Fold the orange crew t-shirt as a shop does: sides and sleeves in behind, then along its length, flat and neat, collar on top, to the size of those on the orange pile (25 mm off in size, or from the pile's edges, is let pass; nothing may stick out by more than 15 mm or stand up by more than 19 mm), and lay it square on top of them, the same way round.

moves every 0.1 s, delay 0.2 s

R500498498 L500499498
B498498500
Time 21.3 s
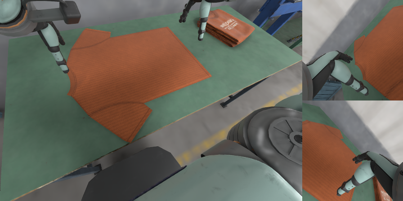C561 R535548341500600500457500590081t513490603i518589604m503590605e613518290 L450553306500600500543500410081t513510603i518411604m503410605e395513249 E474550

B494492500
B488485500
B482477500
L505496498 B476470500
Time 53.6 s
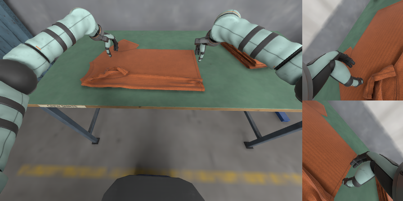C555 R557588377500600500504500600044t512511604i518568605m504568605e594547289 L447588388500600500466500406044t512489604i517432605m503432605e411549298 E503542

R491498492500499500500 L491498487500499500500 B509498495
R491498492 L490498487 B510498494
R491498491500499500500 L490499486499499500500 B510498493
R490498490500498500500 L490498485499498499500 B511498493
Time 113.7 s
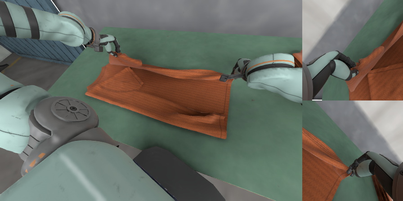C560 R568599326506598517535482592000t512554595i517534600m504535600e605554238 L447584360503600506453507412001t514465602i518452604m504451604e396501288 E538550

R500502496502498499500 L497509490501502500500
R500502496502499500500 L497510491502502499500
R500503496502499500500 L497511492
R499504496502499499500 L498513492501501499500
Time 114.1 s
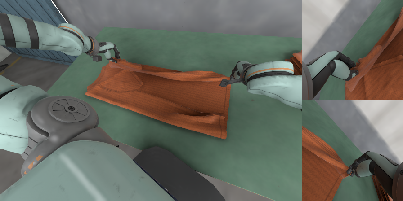C560 R568600325507598520532479592000t512554595i517534600m504535600e606555236 L445589356505600508451509414001t514465602i518452604m504451604e393504287 E538550

R500504497502499499500 L498514492501501499500
R500504497502499499500 L498514492502501500500
R500504497502499500500 L498514492502502500500
R500504497502499500500 L498514492502502499500
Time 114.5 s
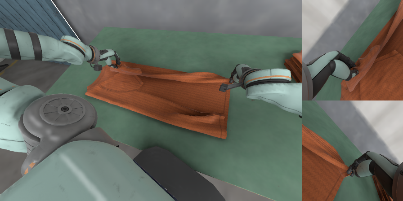C560 R568603324508597523531476592000t512554595i517534600m504535600e607558235 L444595353506599510449512415001t514465602i518452604m504451604e388511286 E538550

R500504497502499499500e501502498 L498513493
R500504497502499499500 L498512494501501499500
R500503497502499500500 L498510495501501499500
R500502498502499500500 L499508496501501499500
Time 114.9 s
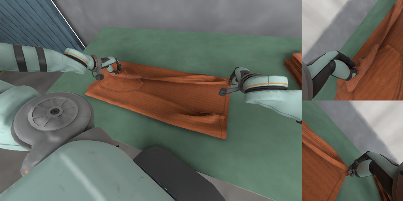C560 R568605323508596526529473592000t512554595i517534600m504535600e607559234 L443602351508599512448514416001t514465602i518452604m504451604e385518285 E538550

R500501498502499499500 L499505497502502500500
R500501498502499499500 L500502497
L500500498
L500499498500500499500
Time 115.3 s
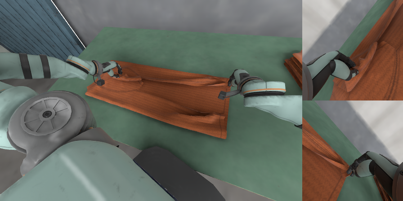C560 R568606323509595529527470591000t512554595i517534600m504535600e607561233 L443606350509599514446517418001t514465602i518452604m504451604e383521285 E538550

hold
hold
hold
hold
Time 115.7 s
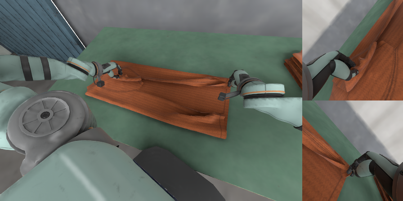C560 R568607323509595529527469591000t512554595i517534600m504535600e608561233 L443606350510598514446517418001t514465602i518452604m504451604e383522284 E538550

L500498500
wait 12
R500499498t505512492i499488493m500497499 L499499499498500502500
R500500497t504507496i499492496m500499500 L500500499496500503500
R499501496t503504498i499494497m500501501 L501501499496500503500
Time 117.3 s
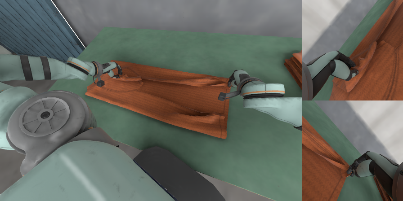C560 R568607323509595529527469591000t512554595i517534600m504535600e608561233 L443606350510599514446517418001t514465602i518452604m504451604e384521285 E538550

R499501494t502501500i499495497 L500501499496500503500
R498502493t503500500i499496497m500501501 L500501500496501504500
R498503493t502499501i499496498m500501501 L500502499496501504500
R498503494t501498502i499497499m500502502 L501502499495500503500
